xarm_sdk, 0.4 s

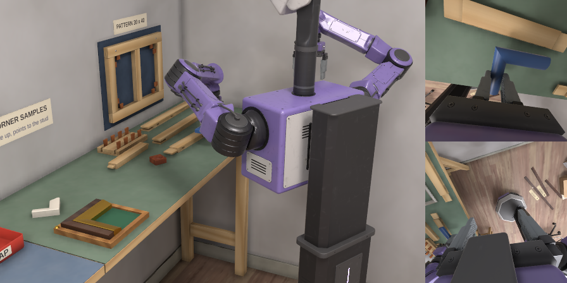R 370 -356 282, 0 0 -100, -90 -43 0, 94. L 551 -32 81, 1 0 -100, 48 -88 1, 25. Base. Camera -996 1087 761, 75 -55 -36, -59 -81 0
right.set_servo_cartesian([369.9, -355.9, 281.6, 179.9, 0.2, -64.7])
right.set_gripper_position(850)
left.set_servo_cartesian([550.9, -31.7, 81.1, 179.6, -0.4, 28.6])
left.set_gripper_position(225)
base.move(0.0, 0.0, 0.0)

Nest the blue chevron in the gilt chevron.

right.set_servo_cartesian([369.9, -356.0, 281.6, 179.9, 0.1, -64.7])
left.set_servo_cartesian([516.2, 80.4, 87.0, 180.0, 0.1, 28.6])
left.set_gripper_position(128)
